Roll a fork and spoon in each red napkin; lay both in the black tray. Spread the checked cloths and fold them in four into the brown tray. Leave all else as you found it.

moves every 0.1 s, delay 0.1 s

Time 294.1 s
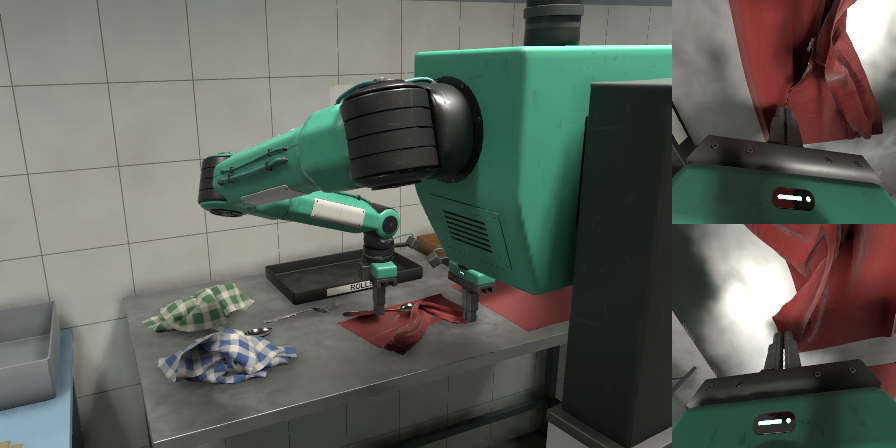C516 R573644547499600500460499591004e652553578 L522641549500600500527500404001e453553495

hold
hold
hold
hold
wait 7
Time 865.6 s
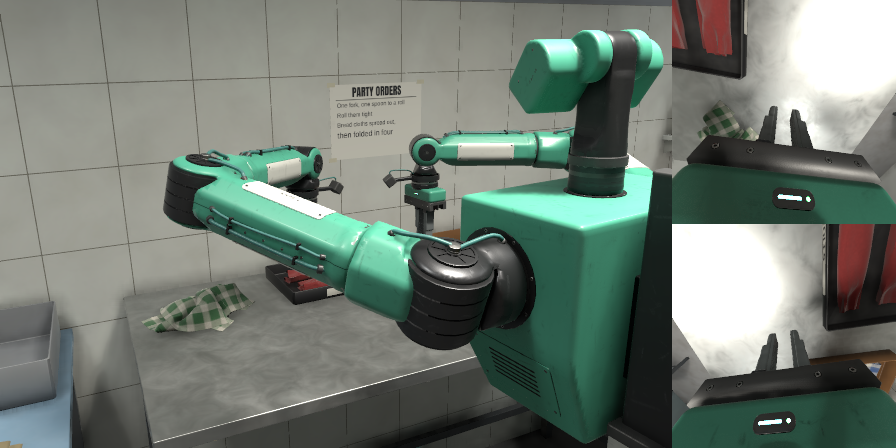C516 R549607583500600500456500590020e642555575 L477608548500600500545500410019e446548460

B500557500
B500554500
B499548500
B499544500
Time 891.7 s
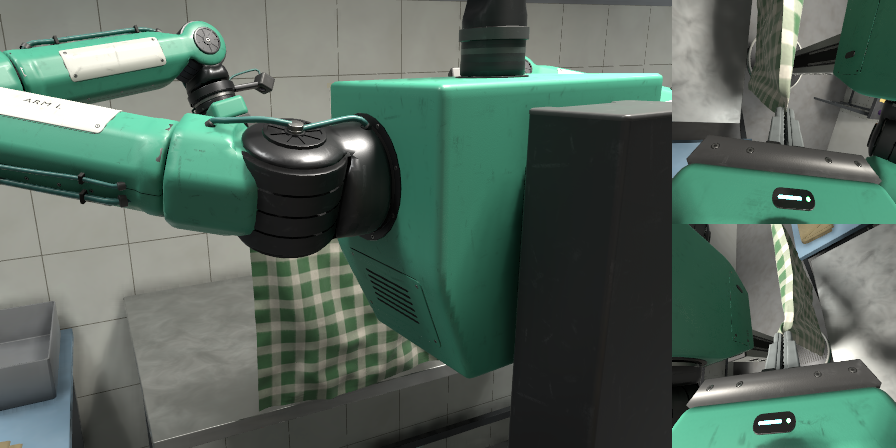C516 R551547491445565448460534585002e672532519 L470547453536591480540466415003e391512393

hold
R500507499501499499500 L500507500500500501500
R500515500501499497500 L500515500e501500502
R500523502502498496500 L499523501499501502500
R499529503503498495500 L498528502499501503500
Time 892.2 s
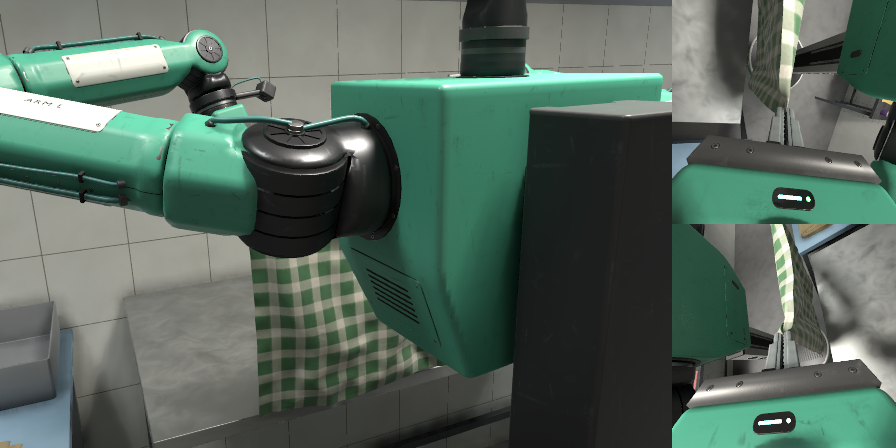C516 R551551491447567448460535585002e671532520 L470551454535591480540466415003e391513394

R499531503503498495500 L498531503499501503500
R498531505503498495500e490503509 L497531504499501502500
R497530507503498495500 L497530506500501502500
R495528510504498495500 L496528509501501503500
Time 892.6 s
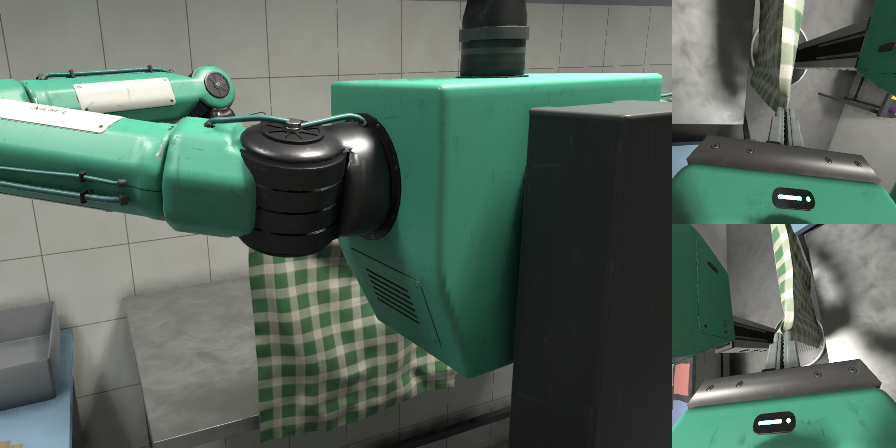C516 R550564494454573449460534585002e668534523 L469565456531592477540465415003e391517397

R494527514504499496500 L494527513501501503500
R493525516504499497500 L492525516501501503500e500505512
R492525517504499497500 L492525516e500505511
R491525518505499497500 L492524516502500502500
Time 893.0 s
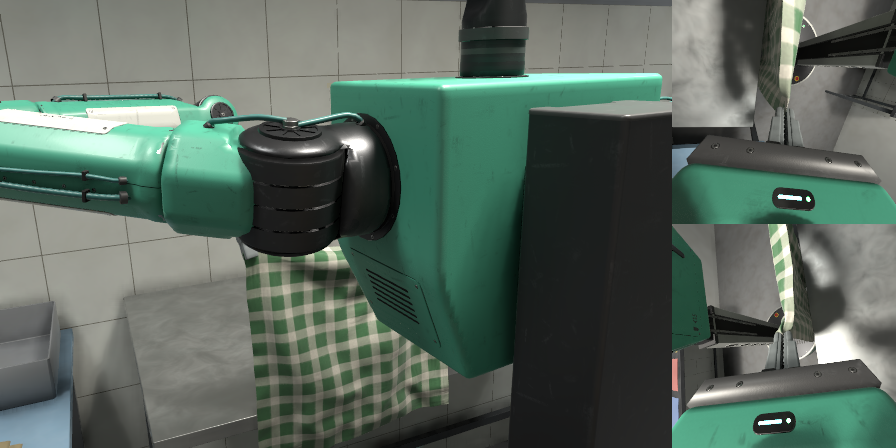C516 R548574499459577451460533586002e663537528 L466575461528594478540468414003e391521402

R490525518505499496500 L492525517502500503500
R491525519505499496500 L492524518502500503500
R491525519504499497500 L492524517502500503500
R491525518504498497500 L492524517502501503500
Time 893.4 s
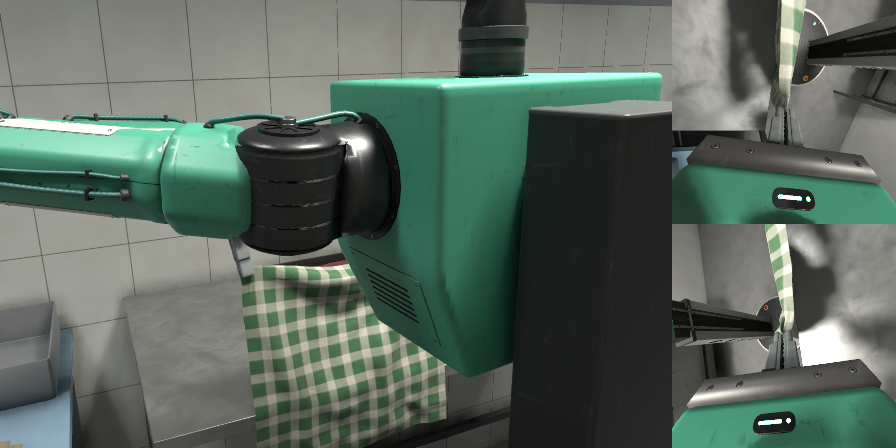C516 R544585508465583456460529587002e656541533 L463585469524595480541471414003e391524407

R491524518505498497500 L492524517502501502500
R491524518505499497500e484504509 L492525517502500502500e503506513
R491525518505499497500e483504509 L492525517502500503500
R491524518505499497500e482504509 L492524517502500503500
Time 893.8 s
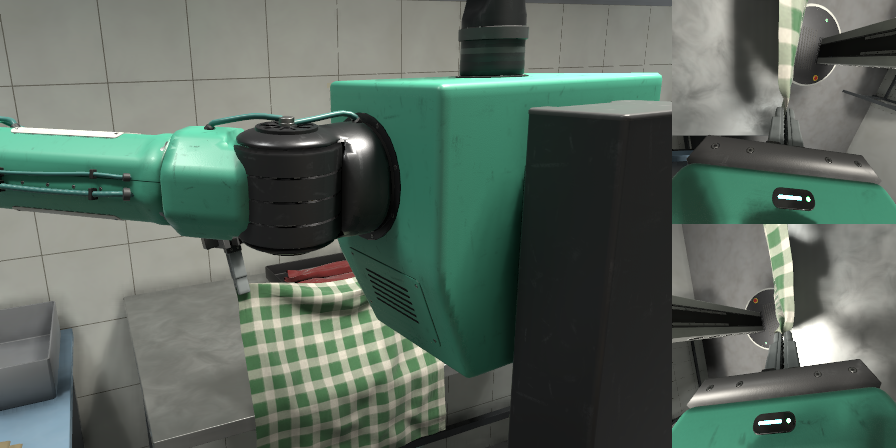C516 R540596516470587460459526588002e649544537 L459596476521596481541474413003e392528413

R492524518504499497500e482506508 L492524516502501502500
R491524519504499497500 L491524517502501502500
R490522520505499497500 L491522518502500503500
R490522520505499497500 L491522519502500503500
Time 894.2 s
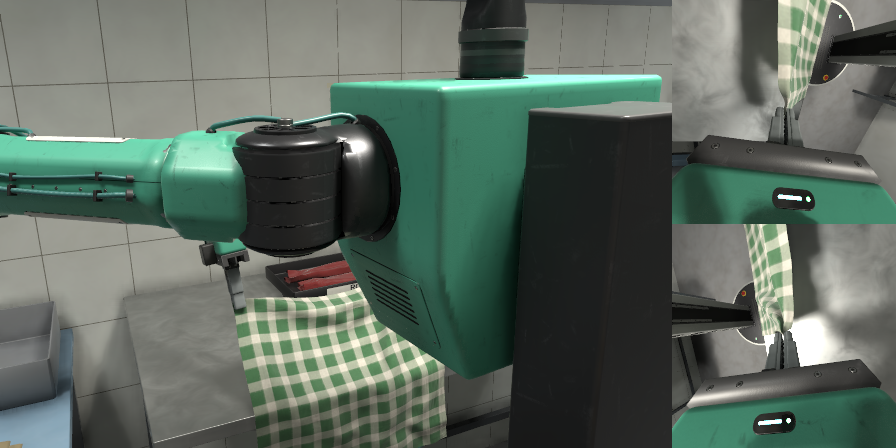C516 R535607526475591466459522588002e642546541 L455608485517597484541478412003e394532419

R489520521504499497500 L490520521502500503500
R489518523504499497500 L490519521502500503500
R489517524505500498500 L490517522502500503500e506503516
R488518524505500498500 L489517523502500503500
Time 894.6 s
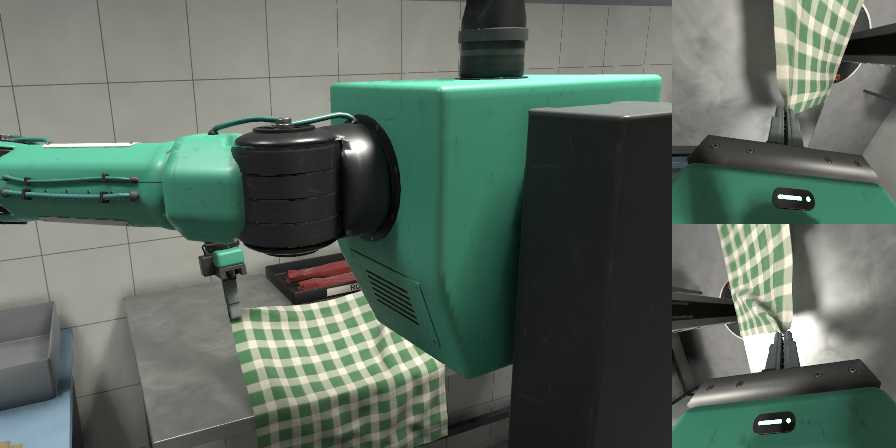C516 R531615536480594471458519589002e634549544 L450616494513598486542482411003e396536425

R488518524505499498500 L489517523502501503500
R488517523505499498500 L489518522502500502500
R488516524505500498500 L489517523503500503500
R488517524505500498500 L489517523503500503500
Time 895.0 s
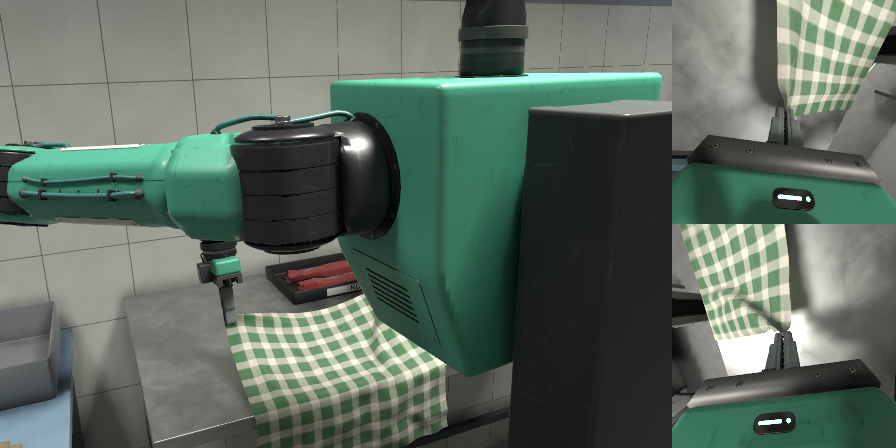C516 R526623547484596477458514590002e625552546 L445623505509599488542485411003e399539432

R488517524505500498500 L489517523502500503500
R489517523505499498500e479502504 L489516522502500503500e509506516
R491514519504499498500 L492513518502501502500e508503514
R493509514503500499500 L494509513502500502500
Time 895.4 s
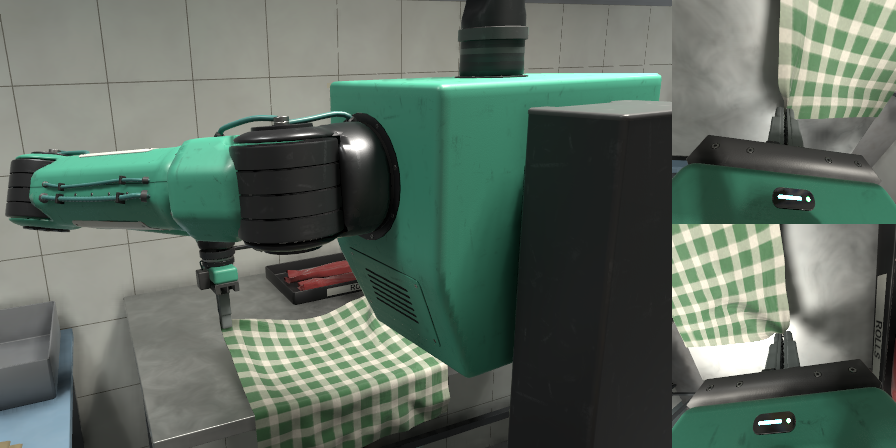C516 R521630557487598483458510590002e617554548 L441631515505599491542490410003e403542439

R497504506 L497505506
hold
hold
R500501499
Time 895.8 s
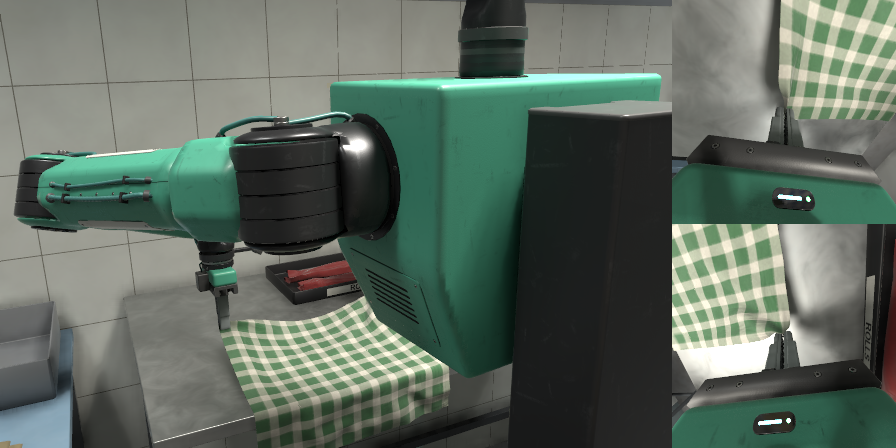C516 R520632560488598485458509590002e613554548 L440632517504600492543491410003e405543441

hold
hold
R501500499
hold
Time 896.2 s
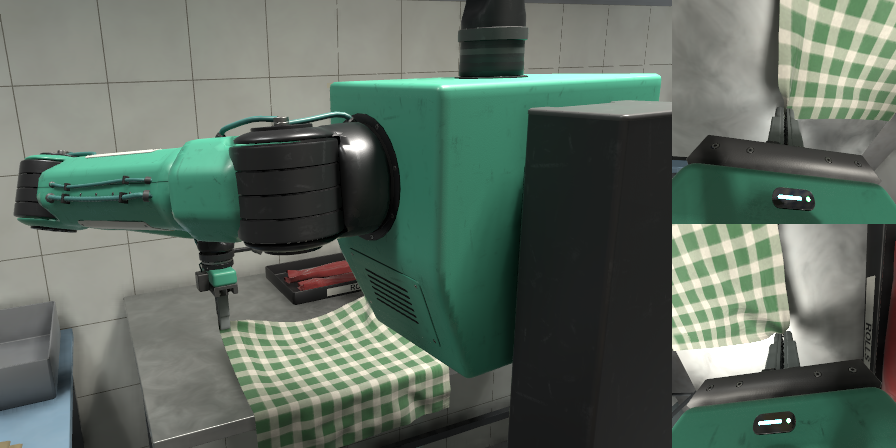C516 R519632560488598485458509590002e613554548 L440632517504600492543491410003e405543441

hold
hold
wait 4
R499502502500500499500 L498502503
R497504506501500498500 L496504508
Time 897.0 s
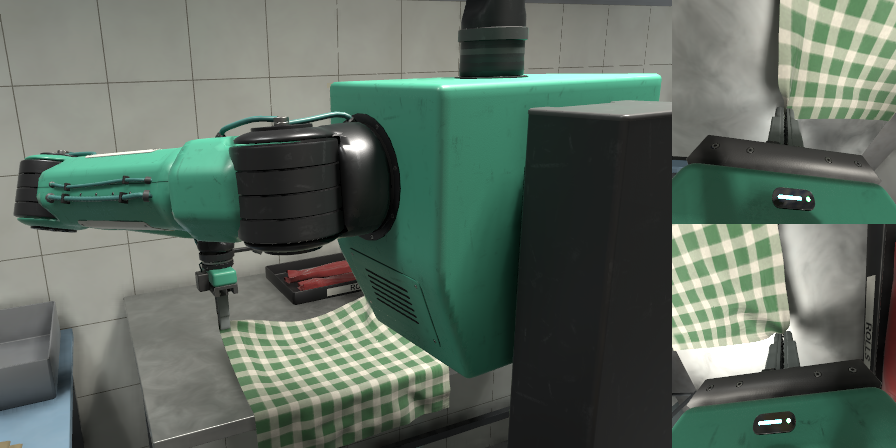C516 R520632560488598485458509590002e613554548 L440632517504600492543491410003e405543441

R495506511501499498500 L494507513
R494508513501499497500 L492508516
R493509514501500497500 L491508518500500500500
R493508515502500497500 L491508518
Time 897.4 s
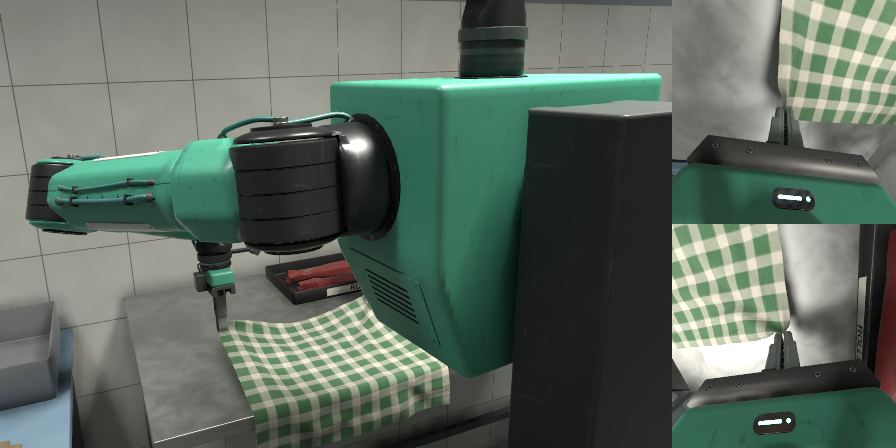C516 R518634564491598485458510590002e608555549 L437635523504600492543491410003e407546445

R493508515502500497500 L491509518499500500500
R493508514501500497500 L492509517
R493509515501499496500 L491509518
R493509515501499495500 L491508518499500500500
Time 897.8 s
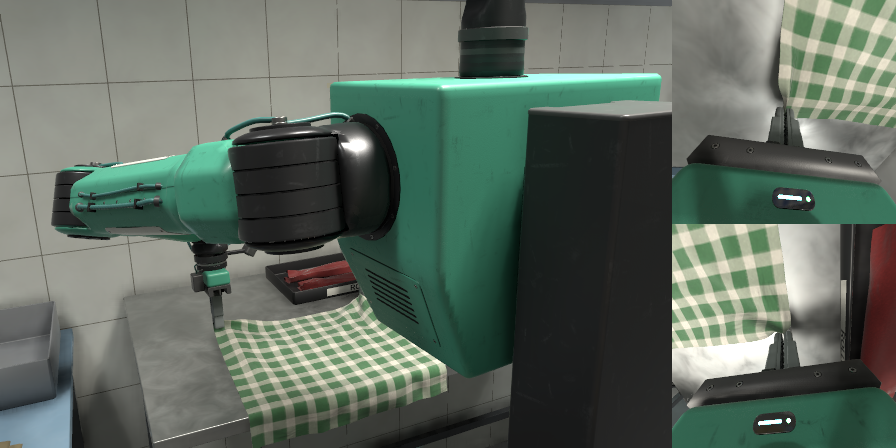C516 R515638571496599486458511590002e601557549 L433638531505599490543489410003e412549451

R493508515501500495500 L491509517499500499500
R493508515501500496500 L491509517499500499500e520507520
R494507512501499497500 L493507514
R496505508501499497500 L496504509
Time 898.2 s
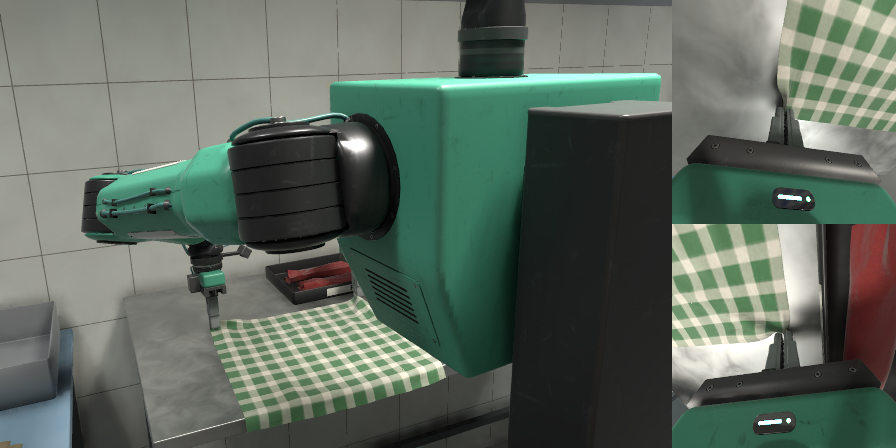C516 R512641577503599487458513590002e590559548 L430642538506599489542487410003e420553458

R498502504 L498503504500500500500
hold
hold
hold
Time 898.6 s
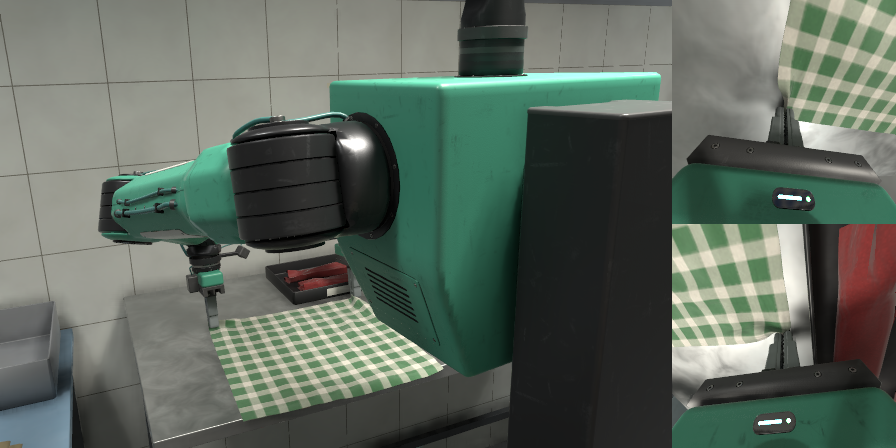C516 R510642580506599488458514590002e586559547 L428643541506599488542487410003e423555461

hold
hold
R500501500
hold
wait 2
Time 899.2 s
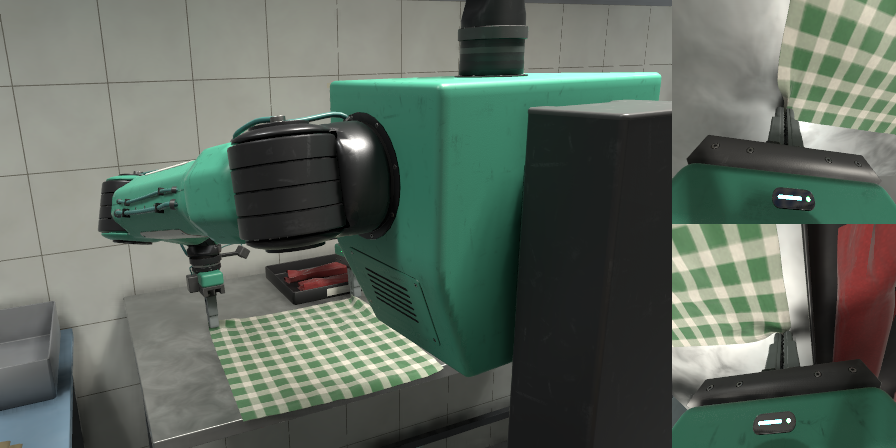C516 R510643581506599488458514590002e585559547 L428643541506599488542487410003e423555461

hold
R501500499500500500520 L500500499500500500519
hold
R500500499
hold
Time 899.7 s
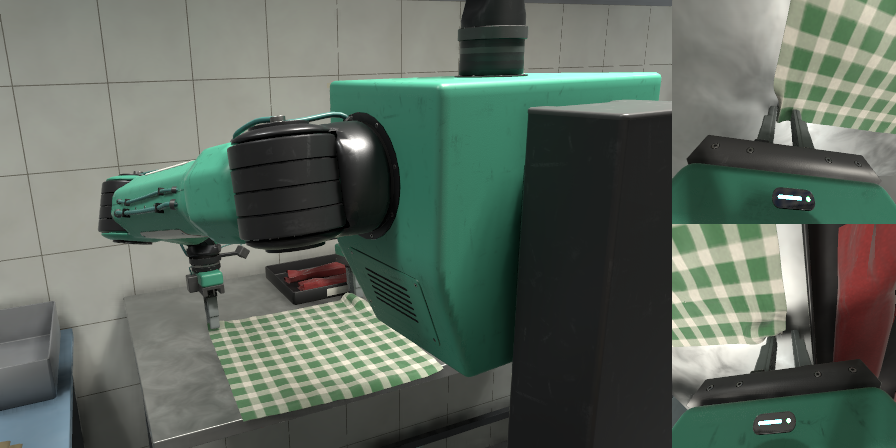C516 R510643581506599487458514590022e586559547 L428643541506599488542487410022e423555461

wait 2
R503494501501500501500 L499494500501500501500
R505487502503500502500e510489505 L497487501503500502500
R507480500505501503500 L497479499505500503500
R509476496507500503500 L499476494507500503500
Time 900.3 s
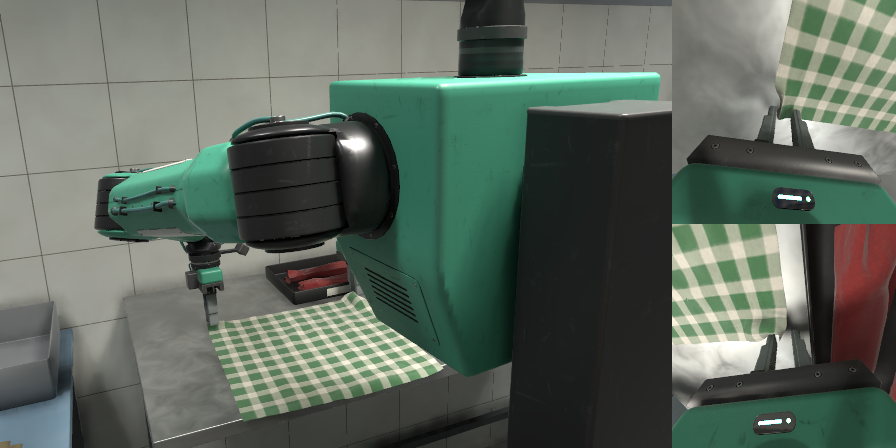C516 R511641581505599489458513590022e588557548 L427641542505599489543488410022e422553460

R510477490507500503500 L501477487507500503500
R511483483505500503500 L505483480505500502500
R512488478505500502500 L508488475505500502500e479484476
R512491475505500502500 L509491472505500502500
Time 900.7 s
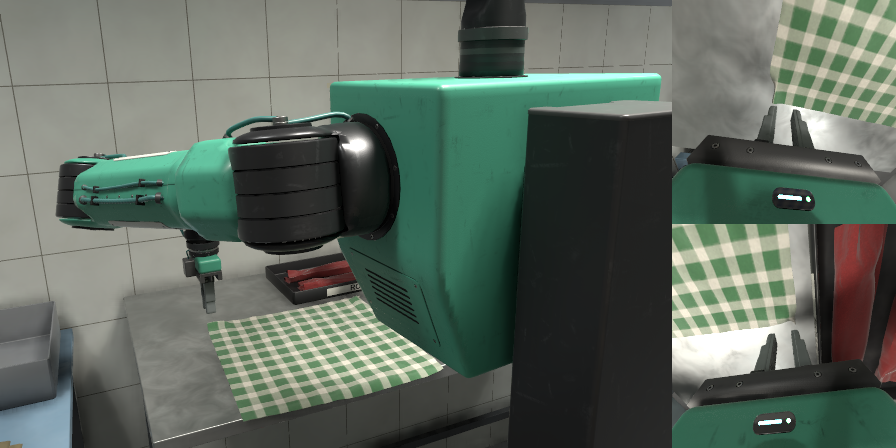C516 R514631579501600498458502591022e600551550 L427632538501600498543498410022e411545451

R512492474504500502500 L510492471505500502500
R513493473504500502500 L510492470504500502500
R513493474504500502500 L510492470504501502500
R513493474504500502500e518492499 L510492471504500502500
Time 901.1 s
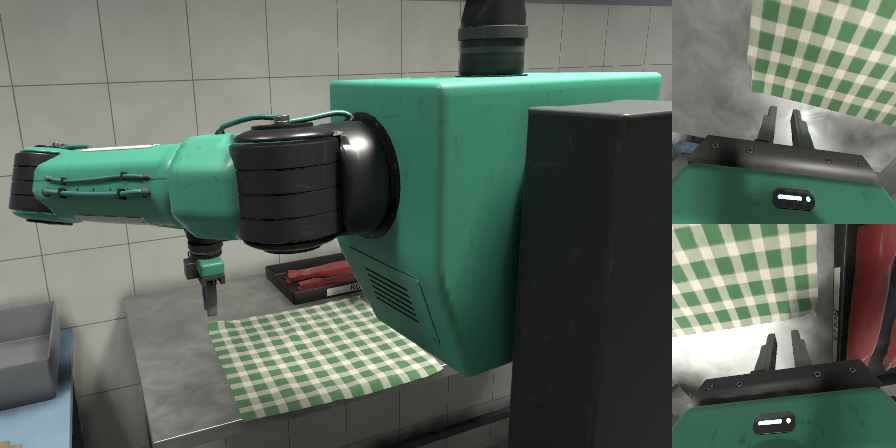C516 R519627568498600505458494590022e610549550 L431628527497600506543507410022e403540439

R513492474505500502500e517493498 L510492471505500502500e487491477
R512492474505500502500e516496498 L510493471505500502500e489491476
R510495479503500502500 L508494476503500501500e492495481
R508497485502500501500 L505496483502500501500e495498487
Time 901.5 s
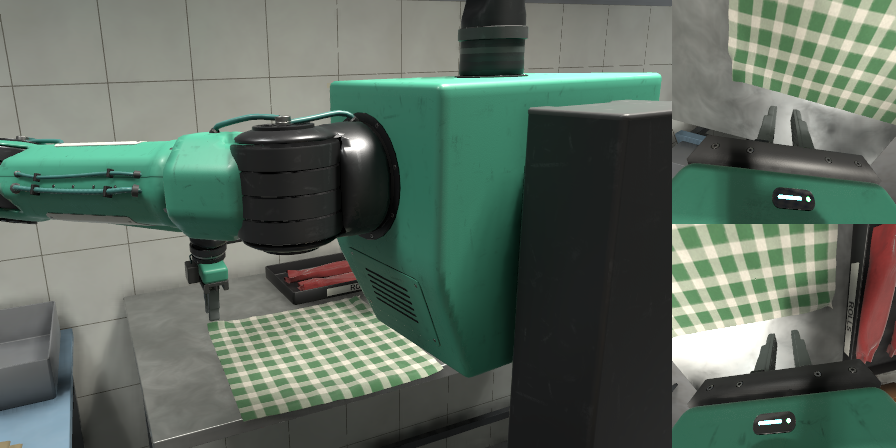C516 R525623555494599514458485590022e618546549 L435623513493599514542516411022e397536428

R504498492 L503499492e498498495
L502501497
hold
hold
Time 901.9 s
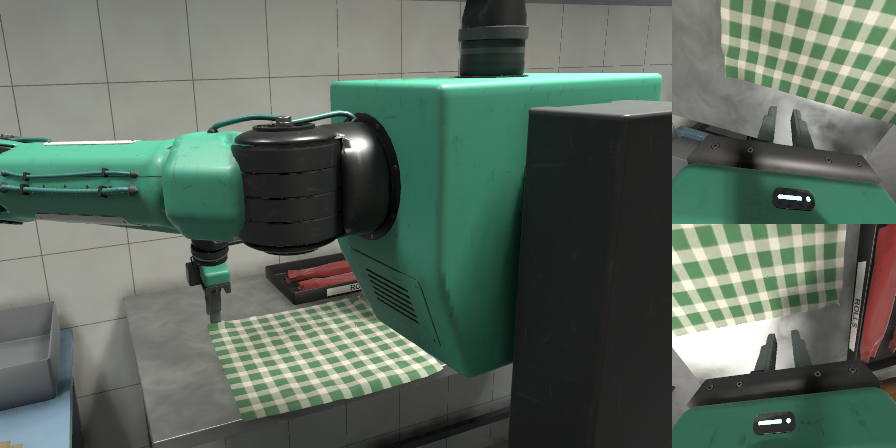C516 R527622551493599516458483589022e620546548 L437622508492598516542518411022e396536425

R503502492502500501512 L503502493502500501512
R506504484504500502500 L508504485504500501500
R510506474505500503500 L513506475505500502500
R513507468506500504500 L516506470507500503500
